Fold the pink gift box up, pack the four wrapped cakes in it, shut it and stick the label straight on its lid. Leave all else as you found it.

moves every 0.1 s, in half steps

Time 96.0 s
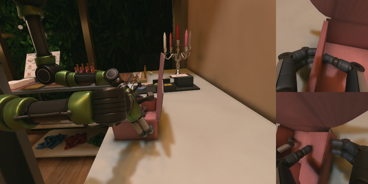C519 R502570369544578544520539410043t500468630i512529631m488528630e394527334 L504580422570571506504505400007t500510624i512486629m488485629e379529446

R507514499472518484500
R506518498469520481500t500503499i500497500m500498500 Li500503498
R505520496472518482500i500497500
R501522494475516482500t500503500m500498500
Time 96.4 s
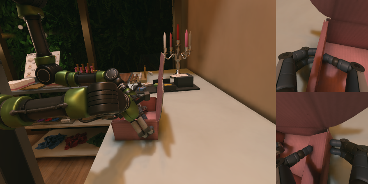C519 R503573368555579526513522403038t500470628i512525630m488526630e388528336 L504580422570571506504505400007t500510624i512486628m488485629e379529446

R499522496479514484500i500498500m500498500 Li500504498
R499520496482514484500t500503500i500498500m500498500
R498516494486512486500t500503500i500497500m500497500 Lt500500499m500503498
R498510494489510486500t500504499i500497499
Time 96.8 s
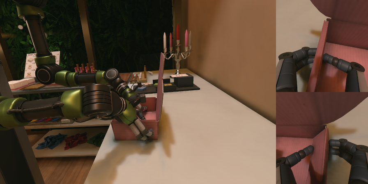C519 R503576367564576512507511401033t500473628i512523630m488524630e383529336 L504580422570571506504505400007t500510624i512486628m488485629e379529446

R498504491491508486500t500504499i500496499m500497499
R500498490493506488500t500505499i500496499m500496499
R501496489492506491500t500505499i500496499m500496499
R501496492492508494500t500506498m500496499 L498498501i500502499
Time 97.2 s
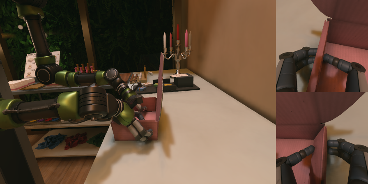C519 R503576366569572506503505400027t500475628i512519629m488520629e380529336 L504580422570571507504505400007t500511624i512487628m488485628e379529446

R502498493491510495500t500507498i500497499m500497499 Lt500498500m500502499
R502500496487512497500t500508497i500496499m500497499
R502502496489512499500t500508497m500497499
R502504496490510500500t500509497i500496499m500497500
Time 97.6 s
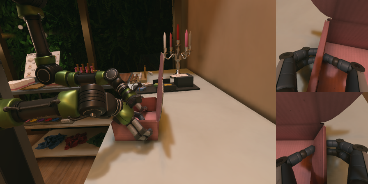C519 R503576365570571498497499400023t500477628i512517629m488517628e379529336 L505580422570571507505506400006t500510624i512487628m488486628e379529446

R502508496493508501500t500509497i500495499m500497500 Lm500501499
R500512497494506499500t500509497m500497500 Li500501499m500501500
R500518497t500509497i500494498m500496499
R500522497t500509497i500494498m500495499 Lt500499499
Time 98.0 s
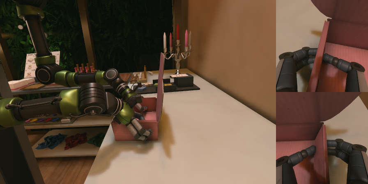C519 R503577365570571493494496400018t500480627i512516629m488515628e379529336 L504580422570571507505506400006t500510625i512487628m488485629e379529446

R500528497t500509496i500493497m500495498 Li500501499
R500532497t500510496i500493498m500495498 Lm500501499
R500536497t500510496i500493498m500494498 Li500501499
R500538497i500492498 Lm500500499
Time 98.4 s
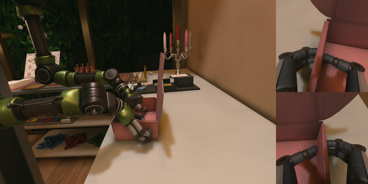C519 R503578365569572491492495400013t500484626i512515628m488514628e380529336 L504580422570571508505506400007t500510624i512487628m488485629e380529446

R500538497t500509496i500491497m500493498
R502538499t500509496i500491497m500492498 Li500501499
Rt500509496i500490497m500492498 Lm500501500
R500538500t500508496i500490497m500491497
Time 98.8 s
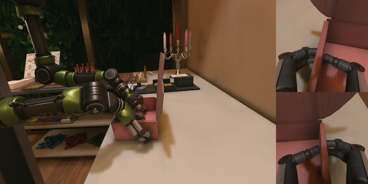C519 R503579365567573489490494401007t500489625i512513628m488512628e381529337 L504580422570571508505506400007t500510624i512486628m488485628e380529446

Rt500503498i500495498m500496498
Rt500498500i500501500m500501500
R501538502506494492500i500501500
Ri500499500
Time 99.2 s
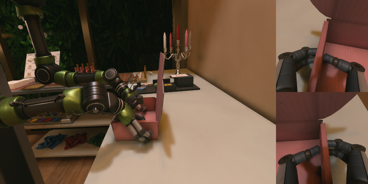C519 R503579365567573488491492401009t500488625i512515628m488514628e381529337 L504580422570571508505506400007t500510624i512486628m488485629e379529446

Ri500498500m500499500
hold
hold
R497528497506494492500t500497500i500500499m500500499
R497522497506498492500t500496500i500501499m500502499
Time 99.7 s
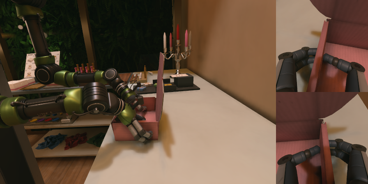C519 R504579365567573487490492401010t500487625i512515629m488515628e381529337 L504580422571570508505506400007t500510624i512486628m488485629e379529446

R496514498506500492500i500502499
R496506498505500491500m500502500
R496500498504500489500
R495498497t500499502i500501501m500501501 Lt500499499
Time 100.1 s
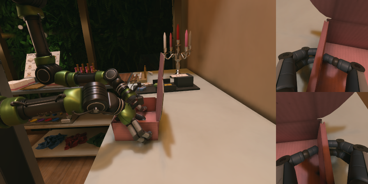C519 R503579365567573486487493401016t500484625i512517628m488517627e380529336 L504580422570571507505506400007t500510624i512486628m488485629e379529446

R493498498t500498503m500501502
Rt500495504i500500503m500500503
R494502499505496493500t500500501i500500501m500500501
R494502499506494495500t500506498i500496499m500496499 Li500501500
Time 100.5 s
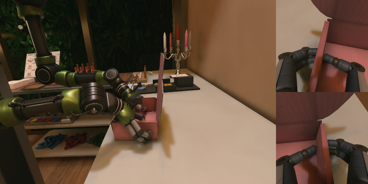C519 R503578365568572487486495401020t500480628i512518630m488517630e379529336 L504580422570571507504506400007t500510624i512486628m488485629e379529446

R496504498506492495500t500513493i500491496m500492496
R496504498507490496500t500514491i500490495m500491495
R496504498509490495500t500513491i500489494m500489494 Lt500498499
R496504498512488495500t500508495i500489494m500489494
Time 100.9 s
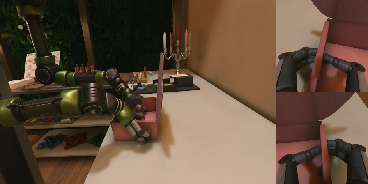C519 R503578365569572490488497401006t500491622i512514629m488514629e378529336 L504580422570571507505506400007t500510624i512487628m488485629e379529446

R496506498512486495500t500507498i500485493m500485493
R496506498513484494500
R496506498513482494500t500507498i500485492m500485492
R494506499515482493500t500509497i500485492m500485492
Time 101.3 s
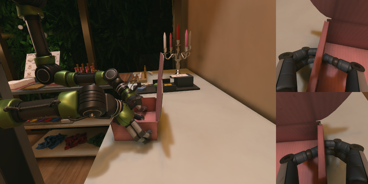C519 R503578365569572497493503400004t500491624i512512629m488512629e378529336 L504580422571570507504506400006t500510624i512486628m488485629e379529446

R496506501515482493500t500510495
R496506501516482494500 Lt500499500
R496506501517482496500t500511494i500485491
R496504501516484497500 Lm500500499
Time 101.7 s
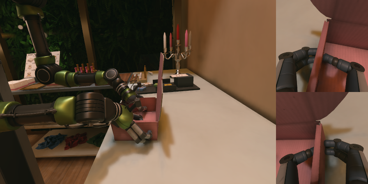C519 R503578365571570509502511401005t500490626i512512630m488512629e378529336 L504580422571571507504505400007t500509624i512486628m488485629e379529446

Lm500500499
R497506503504496499500 Lm500501500
R497508503496502501500 Lt500500499m500501500
R497508503491508502500
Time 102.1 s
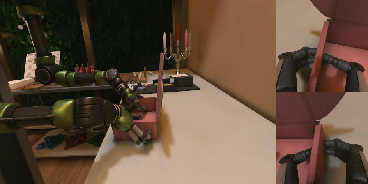C519 R503578365571569513505514401006t500489627i512512630m488512629e379529336 L504580422571571507504505400007t500509624i512486628m488485629e379529446

R497510503488512502500
R498510504488512502500
hold
R498508501496502501500 Lt500499500
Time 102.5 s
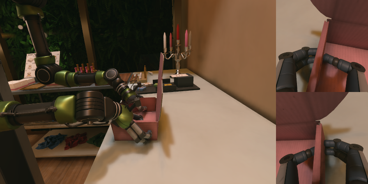C519 R503578365571570503498507400005t500490626i512512630m488512629e378529336 L504580422571571507504505400007t500510624i512486628m488485629e379529446

hold
hold
R498508501500500500500
hold
hold
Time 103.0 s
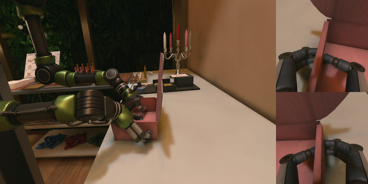C519 R503578365571570502498506400004t500490626i512512630m488511629e378529336 L504580422571571507504505400007t500510624i512486628m488485629e379529446

Rt500511495i500485490m500486491
R498510501498502501500 L498500501500504500500t500502503i500501501m500501501
R498512501494508502500 L497500503497510500500t500498501i500504499m500505499
R500514503488514502500 L494502502497514500500t500492496i500509496m500509496
R500516503486518501500t500510496i500486490 L493502504497518500500t500488491i500511494m500511494
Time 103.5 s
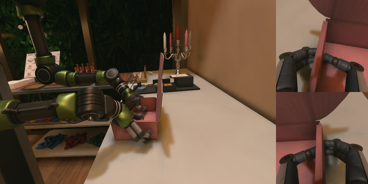C519 R503578365570571497493502400004t500490626i512511629m488511629e378529336 L504580422571571504501506400005t500508625i512487629m488486629e380529446

R501520502486518501500t500508498i500488492m500489493 L491504502497516500500t500490493m500510495
R501524502487514500500t500510495i500492496m500492496 L491508502t500493497i500512495m500511495
R503528500t500505497i500496498m500496498 L491512502t500497499i500510496m500509496
R503532500492508499500t500501500i500500501m500501500 L491516502494508499500t500499500i500509497m500508497
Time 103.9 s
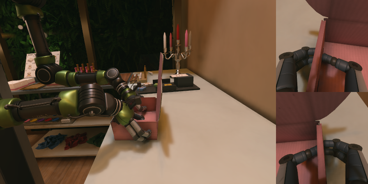C519 R503578365569572491489498401004t500489625i512510629m488510629e378529336 L504580422571571504498507400004t500506624i512486630m488485630e380529446

R503534500493508498500t500499501i500502500m500502500 L493520504i500505499m500504499
R503536500t500498501m500502500 L493522504t500500499i500501500m500501500
R503536500493508495500t500499500 L493524504t500501500i500499500m500499500
R504536502t500498500i500503500m500502500 L494524502496508498500t500502500i500498500m500498500
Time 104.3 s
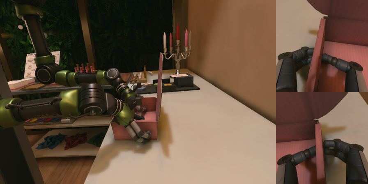C519 R502579364567573490488498401009t500486626i512512629m488512629e379529336 L504581422570571503498507400007t500507624i512484630m488483630e381529446

R504536502492506491500t500494500i500507500m500507500 L495522504t500501500i500500499m500500499
R505536503493506488500t500492502i500508501m500507501 L495520504494508492500t500502500i500500499m500499499
R505536503491506486500t500489503i500508501m500508501 L498520504494506489500t500511501i500493499m500493499
R504536502492504484500t500494502i500506501m500506501 Lt500516503i500492500m500491500
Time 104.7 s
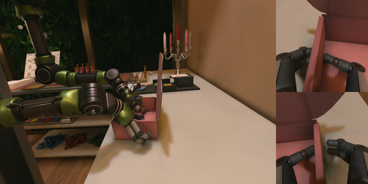C519 R502579364567573489486497401026t500477629i512520630m488520630e380529336 L503581422570571502497507400017t500514625i512480630m488479630e380529446

R503538503t500498501 Lt500515504i500492500m500492500
L498518501495504491500t500507503i500498501m500499501
Lt500502502i500501501m500502501
R503538503494502484500
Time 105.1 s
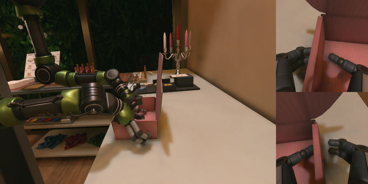C519 R503579365567573487485496401029t500476629i512523631m488522630e380529336 L503581422571571502496506400031t500524629i512476631m488476630e380529446

Li500502500
Lm500501500
hold
L503516500t500497500i500503500m500503500
R501534502 L503510503499498493500t500496499i500503499m500503499
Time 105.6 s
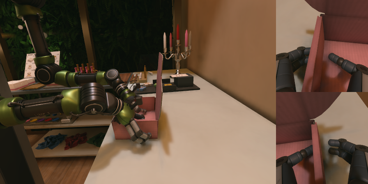C519 R503579365567573487485496401029t500476629i512523631m488522630e380529336 L503581422571571501496506400029t500523629i512477631m488477631e380529446

R501530502 L504504507502496493500t500497500i500503500m500503500
R501528502 L503494510502494493500t500497499i500503499m500503499
R501524502 L503486510503494495500t500493497i500506498m500506498
L506480508500498497500t500499500i500501500m500501500
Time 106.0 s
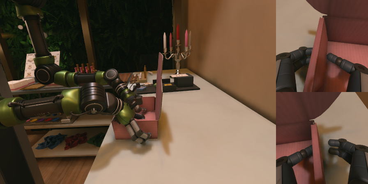C519 R503579365567573486484496401029t500476629i512523631m488522630e379529336 L503581424571570506500508400020t500519628i512481630m488481630e378529446

L508476504496504498500t500496498i500503499m500503499
L511480504491510502500t500502502i500499501m500499501
L514484504487514503500t500502502m500499501
L515492506483516504500i500499501
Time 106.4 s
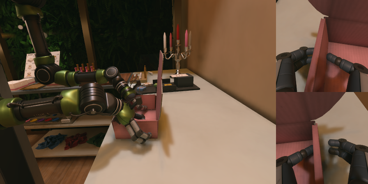C519 R503579364568572486484496401029t500476629i512523631m488522630e379529336 L504578423572570504498507400020t500519629i512482630m488481630e380529446

L514500504480520504500t500501502
L512504505481520502500m500502500
L511504507483520504500t500498499i500502499m500503499
L506502508487516503500t500490494i500508496m500508496
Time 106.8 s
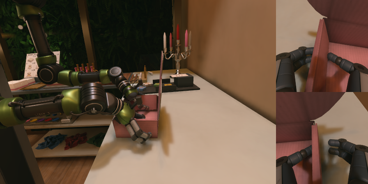C519 R503579365568572485483495402029t500476629i512523631m488522630e379529336 L506578423571570494492500400025t500521631i512479631m488478632e383529446

Rt500500501 L504500507488514502500t500485490i500513494m500514494
Lt500481487i500518491m500518490
Lt500487491i500518490m500519490
Lt500492497i500520490m500521489
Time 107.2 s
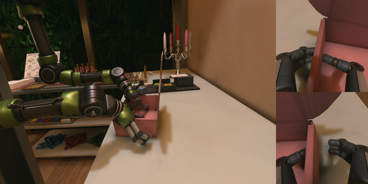C519 R503580365569571487485496401031t500474630i512523631m488522630e378529336 L507579424571570492491498400009t500506622i512481631m488479631e384529446

Rt500503499 Lt500497501
Rt500504499 L493496498491512502500i500518490m500520489
L492496496i500518489
Rt500504499 L492496496487516503500m500520488
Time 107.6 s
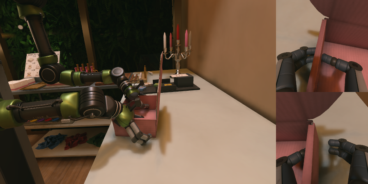C519 R503580365570570488486497401031t500474630i512523631m488522630e377529336 L507579424571570492491498400007t500506623i512482631m488480631e384529446

Rt500504499 L490494498483520504500
Rt500504499 L490494498477524503500t500498500
Rt500504499 L490492498476528502500i500519488
L490492498477528503500t500499500m500522487
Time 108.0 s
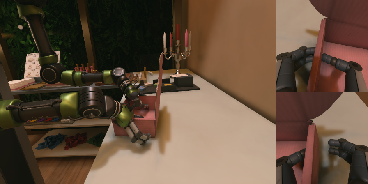C519 R502580365571570487486497401030t500475630i512523631m488522630e377529336 L507579424570570487487494401010t500506624i512480632m488478632e385529446

Rt500505499 Lt500494494i500518490m500520490
L490494500487518503500
L490496500494512502500
L492498499498506501500
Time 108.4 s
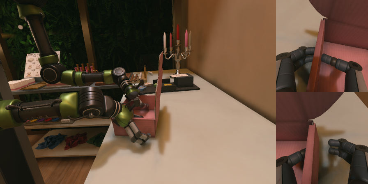C519 R502580365571569487485496401030t500475630i512523631m488522630e377529336 L507579424570570486487493401010t500505622i512479632m488477633e385529446

Rt500505498 L493500498501504502500t500496497
hold
L493498495
L493496495493510501500i500516491
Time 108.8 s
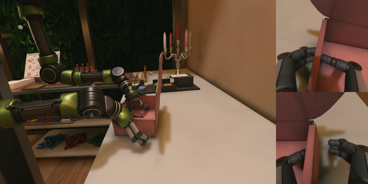C519 R502580365571570488486497401029t500476630i512523631m488522630e377529336 L507579424570571490489497401006t500504622i512482632m488480632e385529446

hold
hold
R503512495497502497500t500502498i500502500m500503500 L492498496494508499500t500499500i500513493m500515492
R503510497t500501498i500504500m500504500 L493498498496506501500t500501501i500509496m500510495
R502508499499502498500t500500499 L494498499497504500500t500500499i500503499m500504499
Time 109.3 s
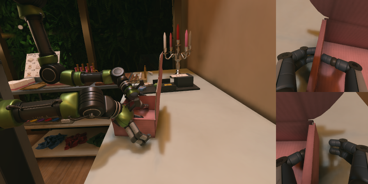C519 R502580365570570488486497401033t500475629i512525631m488525630e377529336 L507579424570570491490497401007t500506623i512482632m488480632e384529446

R500506500499500498500t500499499 L496496501497502500500t500500499i500499500m500499500
R501502502 L496498501497502500500t500501500i500498500m500498500
R501498502499500498500t500499500m500501500 L497496500498502501500t500500499i500500499m500500499
R501488502 L498490501t500501500i500500499m500500499
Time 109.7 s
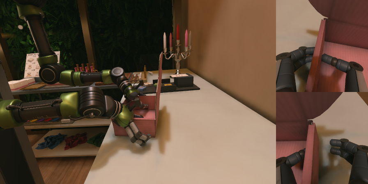C519 R502580365570571488486497401036t500473629i512526631m488526630e377529336 L507579424570571491490497401011t500507623i512479633m488477633e384529446

R500478500 L498482501t500502500i500498499m500498499
R498470501 L497476500t500503500
R497470500 L497474500
R497478500 Lm500501500
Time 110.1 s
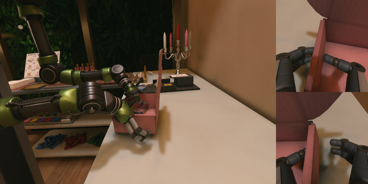C519 R503576366570570488486497401036t500473629i512526631m488527630e377529336 L507575424570571490489497401016t500510623i512477632m488475632e384529446

Lt500500499i500501500
Rt500500501 Li500502500m500503500
Lt500499499
L497498500m500502500
Lt500498499m500502500
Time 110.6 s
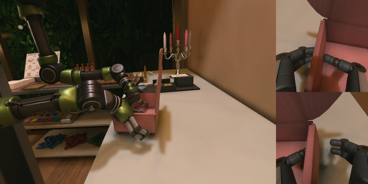C519 R503575366570570488486496401037t500473630i512526631m488527630e377529336 L507575424570571490489497401015t500511623i512479632m488477632e384529446

R498500501502498499500t500501499i500499500 L497498500502498499500t500506506i500503498m500504498
R503502503503496500500t500505498i500496499m500497499 L497500503502496499500t500502504i500506497m500507496
R508506506504492499500t500509496i500493498m500494498 L495504504503494497500t500497500i500510495m500510494
R513506510506488501500t500513493i500490496m500490496 L495506507503490497500t500489493i500510495m500511494
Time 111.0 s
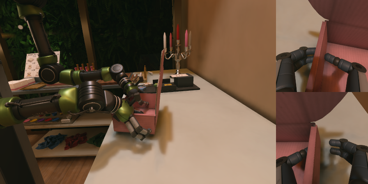C519 R503576366571570490488498401030t500477628i512523630m488525630e377529336 L507575425570571492491498400014t500513626i512482630m488481630e383529446

R516510510507486499500t500498501i500496501m500495501 L492506506506488498500i500508497m500509496
R517510512507484499500i500497502m500497502 L492506506507488499500t500491494i500509497m500510496
R517512512508484501500i500498502m500498502 L491508508507488499500t500494498m500510497
R519512513510484500500i500496501m500496501 L491508508507488499500i500509497
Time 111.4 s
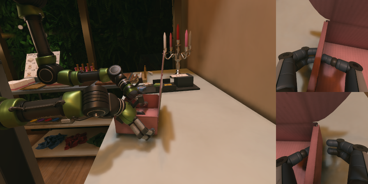C519 R506578368571570500498502400025t500476629i512518630m488519630e381529336 L506577426571570500498502400004t500506622i512486629m488484630e381529446

R517510512510484500500i500495500m500496500 L491508508507488499500t500494498i500509497m500510497
R516510510510486500500i500495500m500495500 L492508506507490499500t500493496
R513508510510488500500i500495500m500495500 L492508506507492499500t500492495i500510496m500510495
R509508508511490501500m500495500 L494508505508492501500m500510495
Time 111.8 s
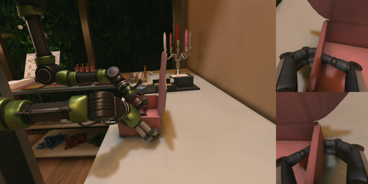C519 R509579371571570511507508401021t500475629i512513631m488514630e386529337 L505578428571570508505506400003t500506624i512486630m488485631e379529446

R507506505510492502500t500503499i500499499m500499499 L494506505508494504500
R504504502509496508500t500508497i500496497m500497498 L494506502508496506500
R501502502507498515500t500513494i500492495m500494496 L496508501506500516500
R498502501505498525500t500513493i500490494m500491495 L498508501505500525500
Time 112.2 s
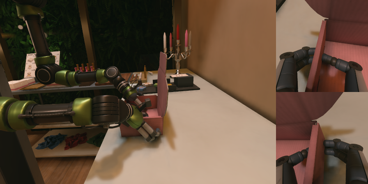C519 R510580371568571516509514401012t500482626i512511630m488511629e389528337 L505579428569571513507511401002t500506623i512486630m488486631e379529446

R498500501503498532500 L498508501501500533500
R498500501501498536500t500507497i500489495m500490495 L498508501499500537500
R500500503499500534500i500489496 L498506501498502535500
R500500503496502527500m500491496 L496506501497504528500
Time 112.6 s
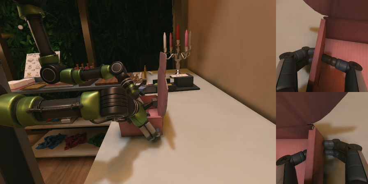C519 R510581371554582517507516401007t500485625i512509628m488509629e395527337 L505579428555583513505512401002t500505623i512486630m488486631e387529445

R500502503490504519500t500508496 L496504501490506519500
R498504504482510510500t500509496m500491495 L496502501479512512500
R498504504477512506500 L496500501472516507500
R498504504476514502500 L496498501468518503500t500491495i500509498
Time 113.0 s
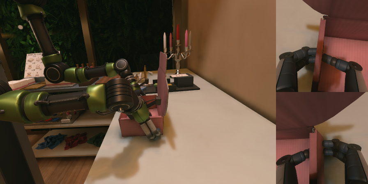C519 R510581371548587507501508400005t500486625i512508629m488508629e398527338 L504579428549587503499504400003t500506624i512486630m488486631e391528446

R500504503479512499500 L496498501474514500500
Ri500489496m500490495 Lt500490493
hold
R498502501498500501500 Lt500489491
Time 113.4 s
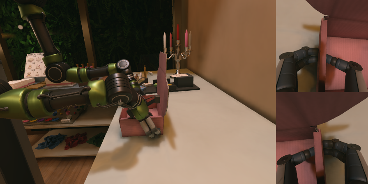C519 R510581371549587497496499400004t500487625i512508629m488508630e397527339 L504579428549587491494493400004t500507625i512485630m488485632e392528447

hold
hold
R498504501497502497500 L497500500499500493500t500487489i500511497m500511494
R498502501495502494500 L497500500503498485500t500485487i500513496m500513493
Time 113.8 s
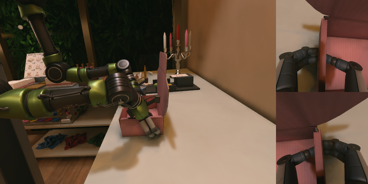C519 R510581371549587496496498400004t500487625i512508630m488508630e397527340 L504579428549586491494494400004t500507625i512485630m488485631e391528447

R498502501494504489500 L496500501505496475500t500485486i500514495m500514493
R498502501494504487500 L494500499506494469500
R498502501494504484500 L496500501505494468500
R497502500494502484500t500506498i500491495m500492494 L496500501504496471500
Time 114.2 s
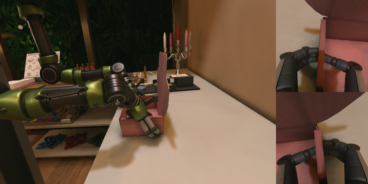C519 R510581371555583492493495400003t500487625i512507630m488508630e394527340 L504579428562578496496498400003t500506624i512486632m488486631e384529446

R497504500496500485500t500504499i500492495m500493495 L497502500503498475500
R497508500497500484500t500503500i500494497m500495497 L497506500501500479500i500513494m500512494
R497514500499500486500t500501500i500498499m500498500 L497512500500502482500t500487489i500511495m500511496
R497520500499500486500t500499500i500501500m500501501 L497518500500502482500t500489491i500510496m500509497
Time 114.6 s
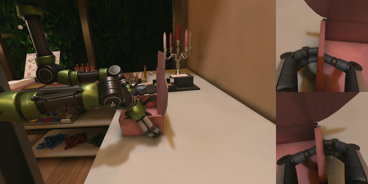C519 R511580371561579491493495400004t500486625i512508631m488508629e392528339 L504578429569572498498500400003t500506624i512486632m488486631e380529446

R497526500498500488500 L497524500499502480500t500491492i500507497m500506498
R497528500498500488500 L497526500498502478500t500497500i500507496m500506497
R496530498499500486500t500499499i500501499m500501499 L497528500498502478500t500499499i500503498m500502499
R494530499t500497499i500504499m500504499 L496528498498504476500t500500499i500499500m500499500
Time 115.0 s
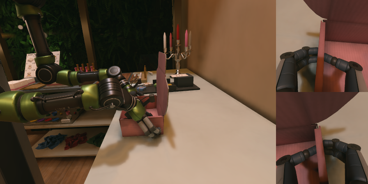C519 R511580371562578491492495400007t500484625i512509631m488509630e392528339 L504578429571571499498501400005t500508626i512486632m488486630e380529446

Rt500496500i500505500m500505500 Lt500501498i500498500m500497500
R493530501t500496500i500503500m500504500 Lt500502499i500497500m500496500
Rt500498502i500507501m500506501 Lt500502499i500497500
Rt500500503i500506500
